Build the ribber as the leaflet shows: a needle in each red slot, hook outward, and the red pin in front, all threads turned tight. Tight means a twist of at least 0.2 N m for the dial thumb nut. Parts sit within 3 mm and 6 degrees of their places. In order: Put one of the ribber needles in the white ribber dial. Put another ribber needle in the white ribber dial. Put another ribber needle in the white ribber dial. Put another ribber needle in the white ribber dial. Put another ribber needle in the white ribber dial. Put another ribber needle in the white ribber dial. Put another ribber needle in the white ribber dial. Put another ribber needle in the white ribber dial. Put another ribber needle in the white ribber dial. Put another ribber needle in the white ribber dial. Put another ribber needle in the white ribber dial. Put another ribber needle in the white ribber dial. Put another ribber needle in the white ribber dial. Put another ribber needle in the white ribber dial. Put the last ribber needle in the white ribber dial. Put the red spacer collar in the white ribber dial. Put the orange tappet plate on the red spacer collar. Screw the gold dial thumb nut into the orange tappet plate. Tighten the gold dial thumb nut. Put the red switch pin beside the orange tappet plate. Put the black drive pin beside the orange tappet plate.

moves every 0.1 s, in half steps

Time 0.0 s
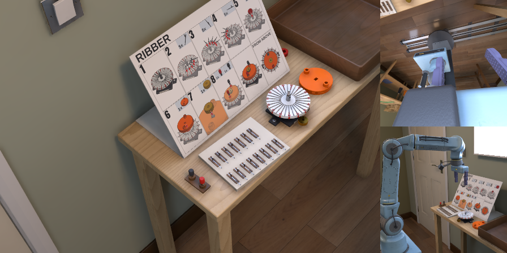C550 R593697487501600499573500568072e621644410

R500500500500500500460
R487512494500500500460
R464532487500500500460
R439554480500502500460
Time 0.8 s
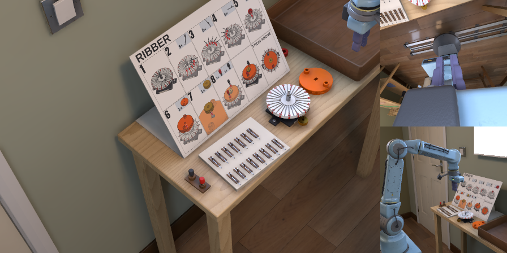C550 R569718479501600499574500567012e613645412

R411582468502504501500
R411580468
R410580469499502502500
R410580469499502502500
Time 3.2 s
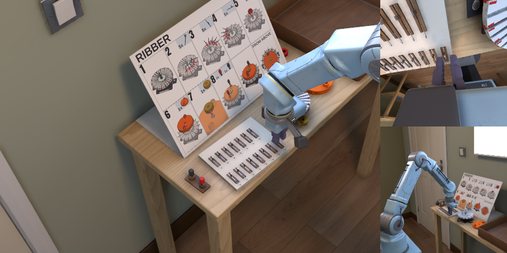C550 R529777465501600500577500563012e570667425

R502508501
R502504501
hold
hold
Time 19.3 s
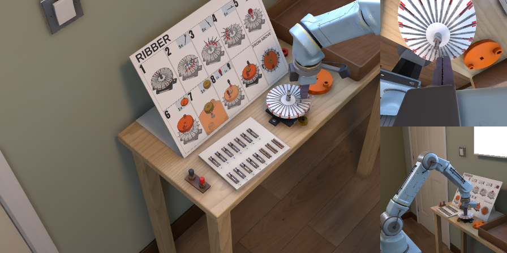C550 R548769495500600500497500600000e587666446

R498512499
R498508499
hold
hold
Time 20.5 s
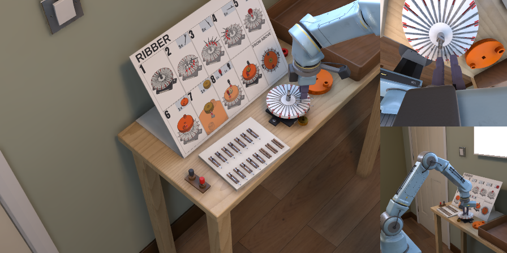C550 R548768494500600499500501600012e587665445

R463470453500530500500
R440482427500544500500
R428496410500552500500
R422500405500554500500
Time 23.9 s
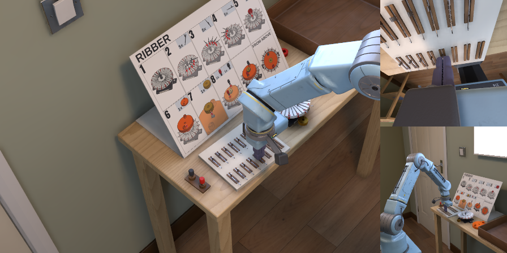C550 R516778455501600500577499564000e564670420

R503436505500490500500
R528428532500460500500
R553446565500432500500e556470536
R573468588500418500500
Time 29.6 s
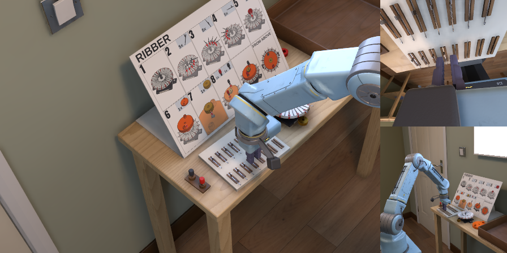C550 R512777451501600500577499563012e562671417

R503510502
hold
hold
R500500500500500500488
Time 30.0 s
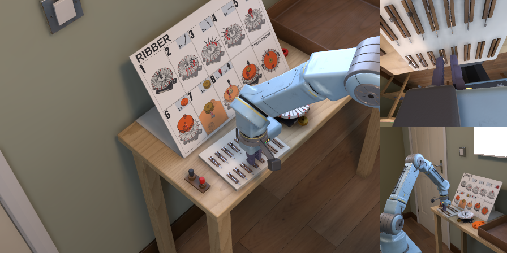C550 R512778451501600500577499563012e562671417

hold
hold
hold
hold
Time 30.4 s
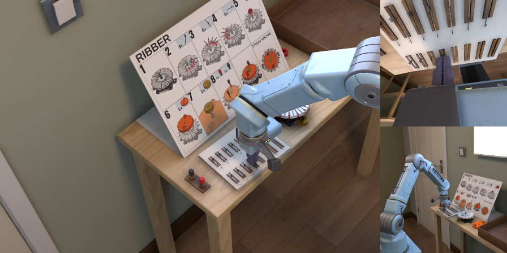C550 R512778451501600500577499563000e562671417

hold
hold
hold
R500468500500498500500
R503438502500490500500
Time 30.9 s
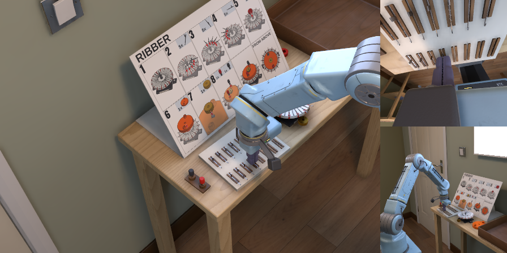C550 R512776451501600500577499564000e563670417

R516418518500462500500
R535422540500434500500
R558448566500418500500
R574482584500416500500
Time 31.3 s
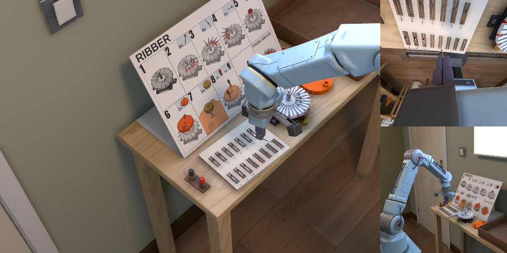C550 R519761459500600500544500590000e575662422

R579500593500416500500
R581498592500416500500
R576500591500418500500
R572500593500420500500
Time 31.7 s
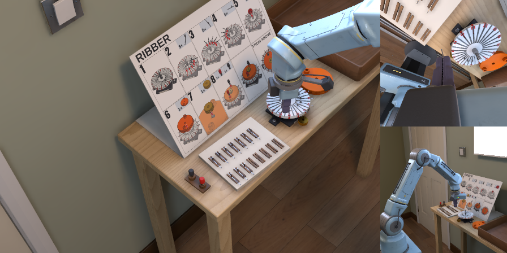C550 R536760479500600500483500599000e586661436

R556500590500424500500
R536502587500432500500
R518514578500440500500
R509526563502448501500
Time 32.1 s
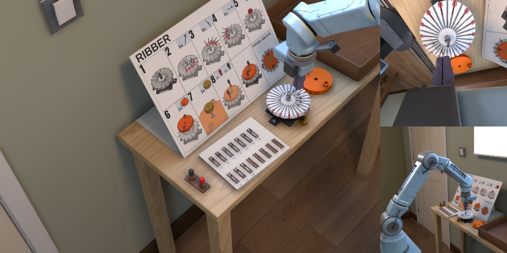C550 R545762497500600499437501578000e592665448

R502536540502464501500
R500542516500480500500
R499530502
hold
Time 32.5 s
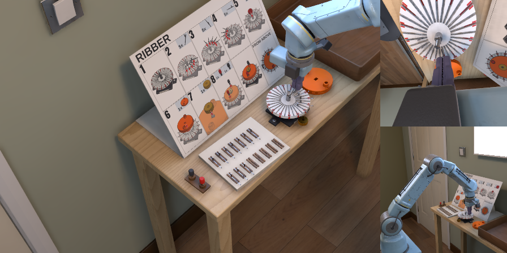C550 R545769502500600499424501565000e591670455

R500500500
hold
hold
R500500500500498500500
hold
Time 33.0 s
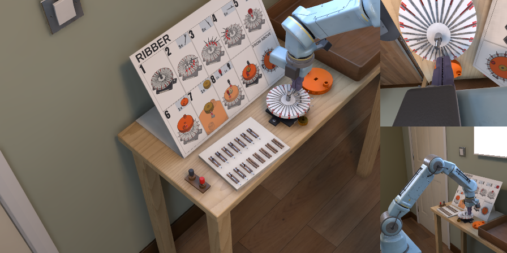C550 R545769502500600499423501564000e591670455

hold
R500506500
R498512499501498498500
R498512499
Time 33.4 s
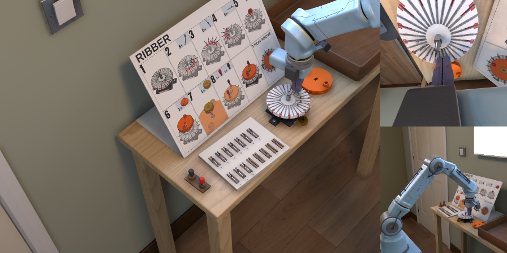C550 R545771502501600499423501564000e591670455

R501506498
hold
hold
R500502500500500500510
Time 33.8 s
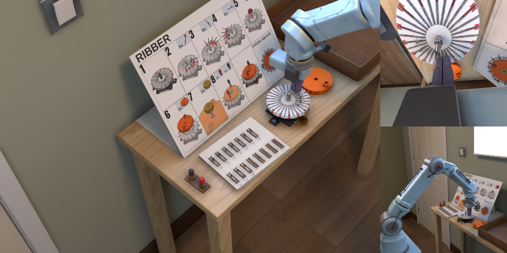C550 R545771502500600500423501564000e591671455

R500502500500500500506
hold
hold
R500498500
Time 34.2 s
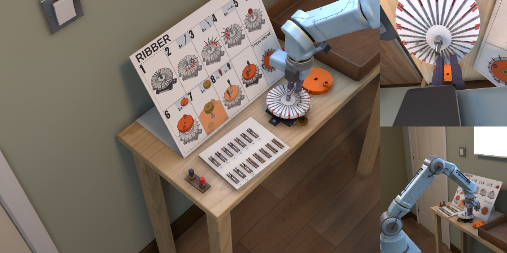C550 R545771502500600500423501564012e591671455

R502492501
R503480500500504500500
R497456495500518500500
R484440485500536500500
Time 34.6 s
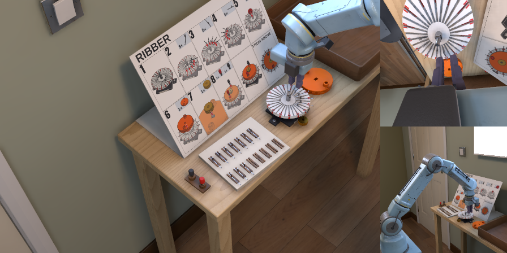C550 R544765501500600500429501571012e591669453

R452456454500558500500
R424480422499574502500e447488438
R417496399500580500500
R426498393500580500500
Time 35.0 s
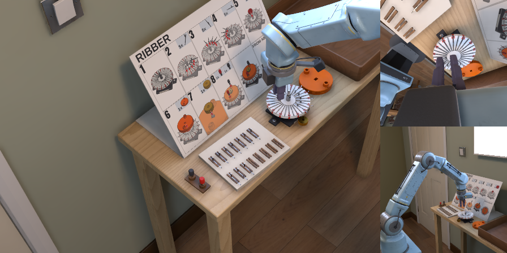C550 R530760484500600500476500597012e583665441

R433500391500580500500
R434502390500580500500
R433500388500580500500
R431502387500582500500
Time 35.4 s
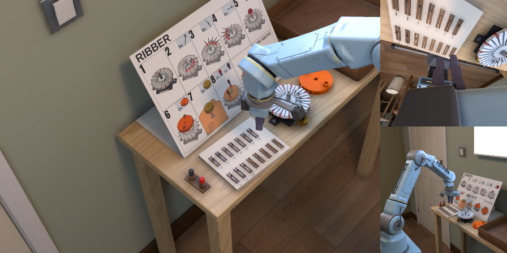C550 R515760461500600500535499594012e574664425

R442528403498582499500
R457560428498578499500
R474570462500558500500
R490560484500532500500
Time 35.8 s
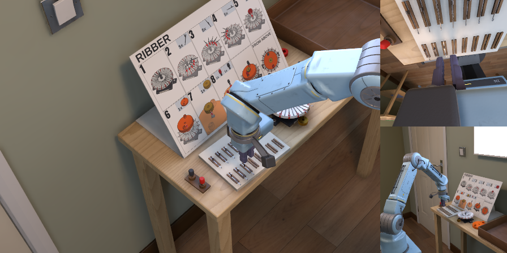C550 R507772447501600501575499566012e563669414

R500536500499512502500
R502516501
R501502498500500500500
R500500500
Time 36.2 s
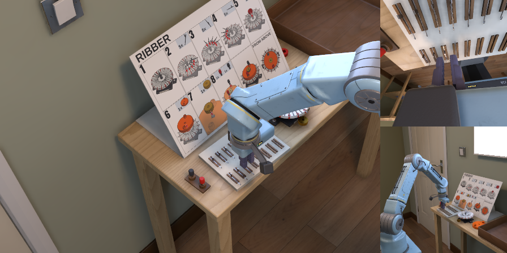C550 R507775447501600500577499563012e561671415

hold
hold
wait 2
R500508500
R502516501
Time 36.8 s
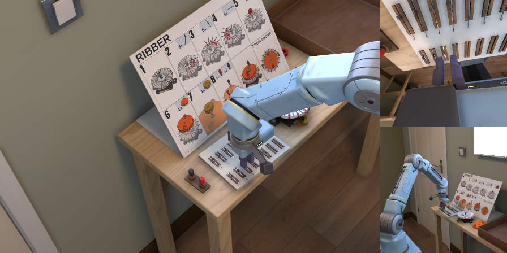C550 R507776447501600500577499564012e560672415

R502516501
R502508501
R502504501
hold
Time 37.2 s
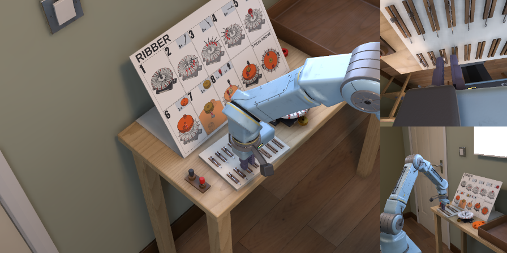C550 R508778448501600500577499563012e560673416

hold
R500500500500500500488
hold
hold
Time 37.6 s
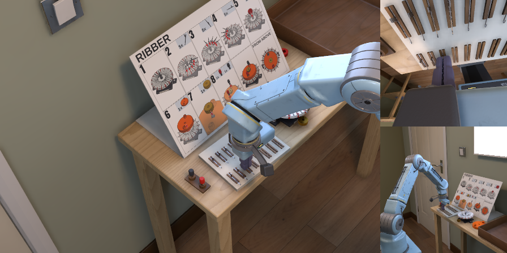C550 R508778448501600500577499563001e560673416

hold
hold
hold
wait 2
R500468500500498500500
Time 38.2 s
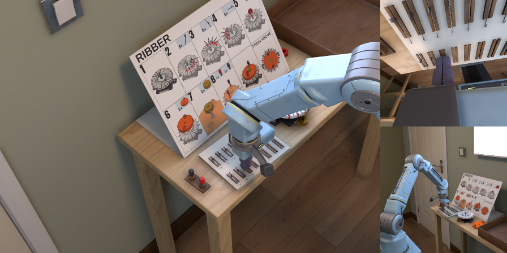C550 R508778448501600500577499563000e560673416

R502438504500490500500
R513430528500456500500
R524442560500422500500
R534464583500410500500
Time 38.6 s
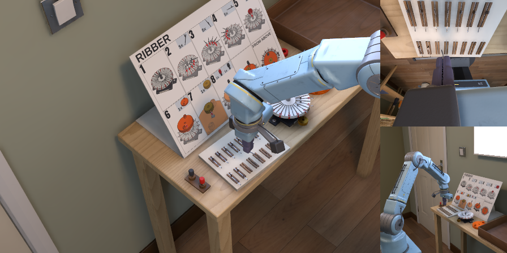C550 R510765454501600500554499584000e568667420

R537488588502410501500
R538500594502410501500
R539500592500414500500
R540500595500412500500e529512566
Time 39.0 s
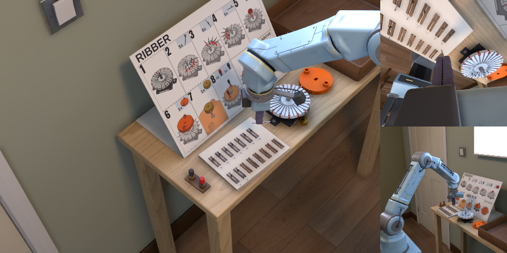C550 R518763474500600500490500600000e575667435

R541500593500412500500
R543500590500412500500
R553500588500410500500
R561502581500412500500
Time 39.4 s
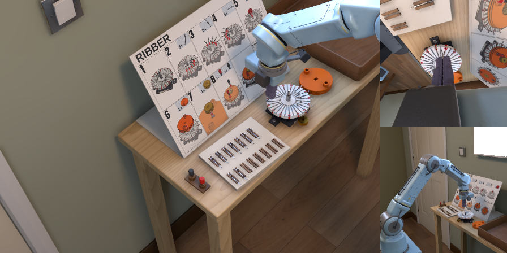C550 R528763493500600499431501572000e583670449

R563504562500420500500
R558510543500434500500
R543524526500454500500
R524534514500476500500
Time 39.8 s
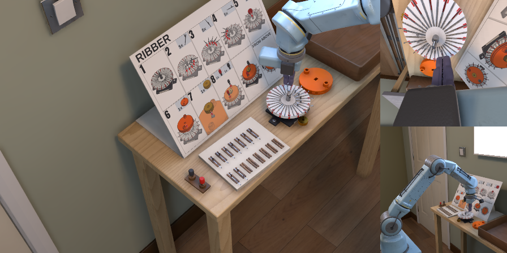C550 R540766503500600499405500531000e592671457

R509526505
R503508502500498500500
hold
hold
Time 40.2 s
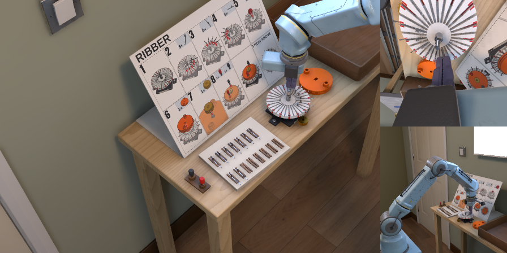C550 R541769504500600499404500527000e592673459

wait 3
R498504499
R498506499501502498500
R500508500
R500508500
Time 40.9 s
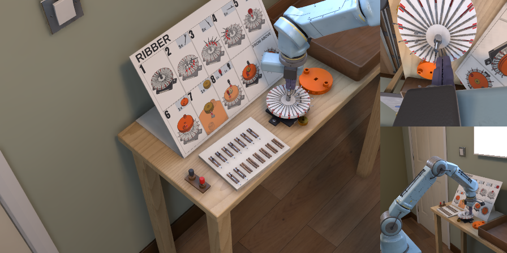C550 R541770504501600499404501528000e591673459

R503506500
R501506498
hold
hold
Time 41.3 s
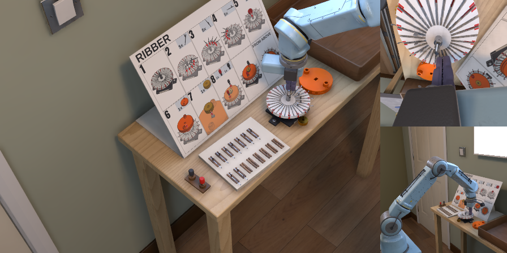C550 R541771504501600499404501528000e591673459

R500502500500500500510
R500502500500500500506
hold
hold
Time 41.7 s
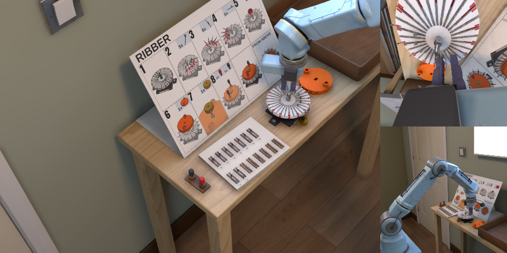C550 R541771504501600499404501528012e591673459

R502498501
R503492502
R499482502500504500500
R479470494500522500500
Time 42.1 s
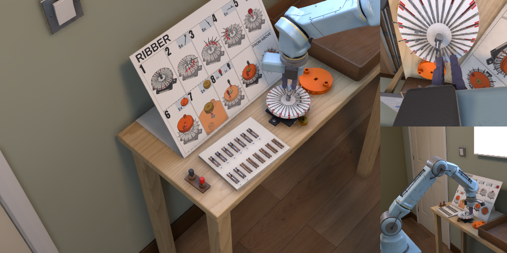C550 R542770504501600499404501529012e592673459

R458462482499542502500
R439472457500562503500
R431490433500578500500
R432500415500584500500
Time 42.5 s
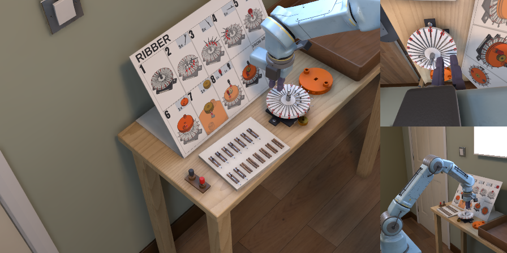C550 R530764496500600499426500567012e584671451

R441502407500586500500
R450500402500586500500
R451500400500588500500
R451500400500588500500e458490421
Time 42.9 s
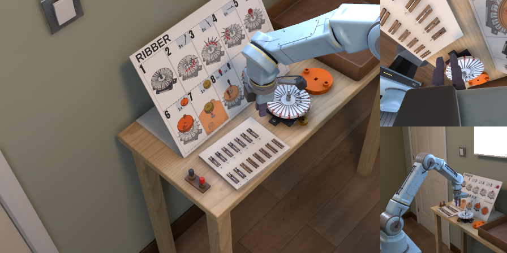C550 R518764475500600500481500598012e575668437

R450500399500588500500
R449500396500588500500
R451510400498590499500
R455528406498592499500
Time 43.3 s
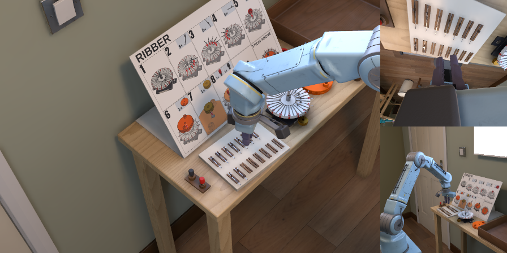C550 R507765453500600500546500589012e566668420

R465544429498578499500
R483550464500548500500
R496542492500522500500
R502522501
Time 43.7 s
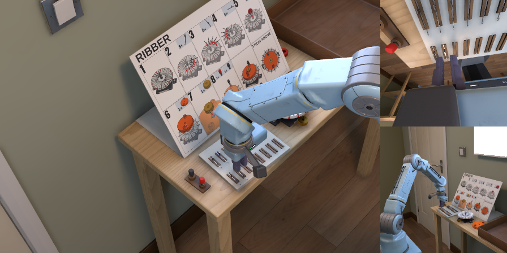C550 R503775444501600500577499564012e559672412

hold
hold
hold
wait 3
R500508500
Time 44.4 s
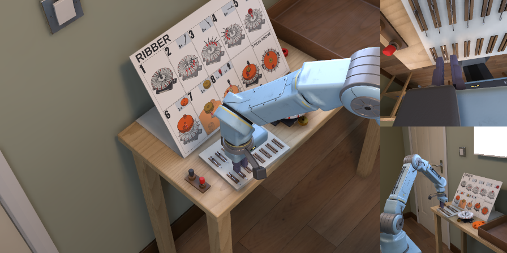C550 R503775444501600500577499564012e559673413

R500514500
R502514501
R503510502
hold
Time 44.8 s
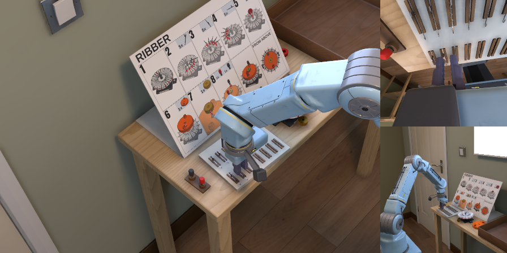C550 R503778444501600500577499564012e558674413

hold
R500500500500500500488
hold
hold
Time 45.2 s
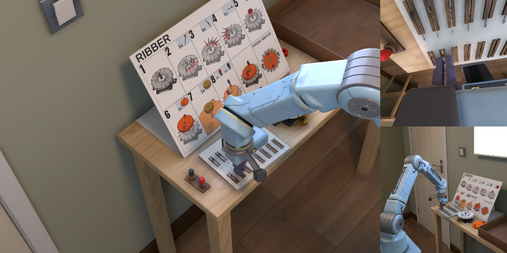C550 R503778444501600500577499564001e558674413

hold
hold
hold
hold
hold
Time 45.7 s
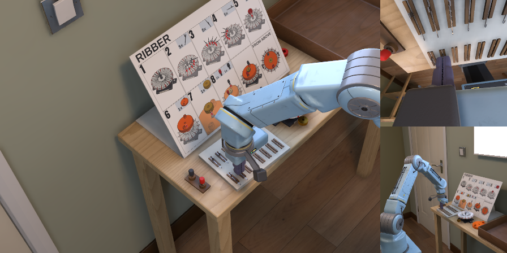C550 R503778445501600500577499564000e558674413

R500472500
R502442501500492500500
R512428517500458500500
R521434537500424500500
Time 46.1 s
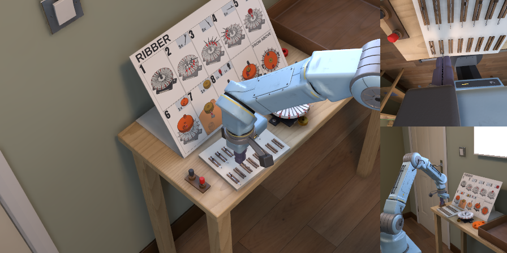C550 R505766447500600500562499579000e563669414

R534456560500410500500
R541482573500408500500
R545498582500408500500
R547500583502408501500
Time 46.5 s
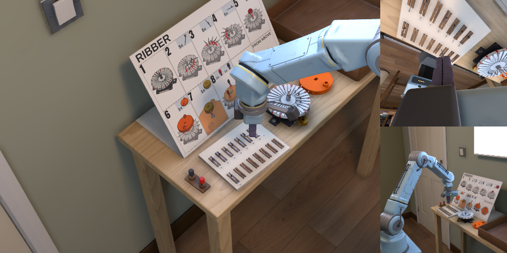C550 R512762460500600500506500600000e572666427

R545500582502408501500
R545500582500408500500e534504557
R545500579500410500500
R545500579502410501500
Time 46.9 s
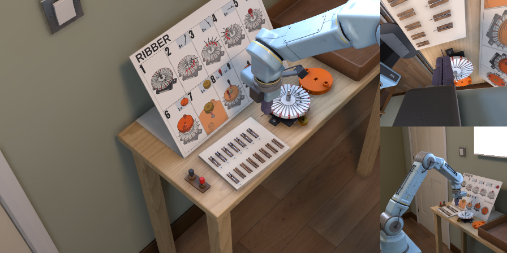C550 R523762480500600500435500576000e580666440

R545500579500410500500
R543500577500412500500
R542504576500412500500
R545510576500412500500
